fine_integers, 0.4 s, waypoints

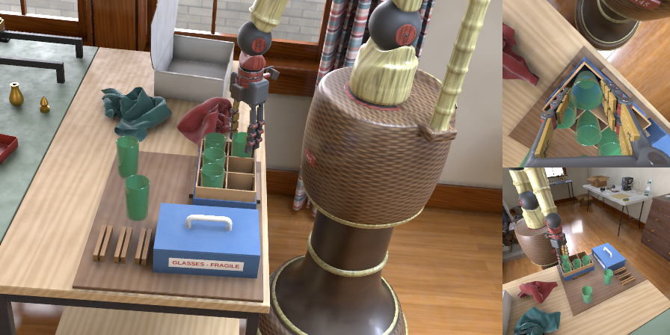R 391 -34 882, 0 0 -100, -41 91 0, 56. Camera 928 1211 1729, -34 -75 -57, -93 35 11
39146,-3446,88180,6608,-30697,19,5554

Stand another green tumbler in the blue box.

39095,-3441,87052,6624,-30768,-7,7069
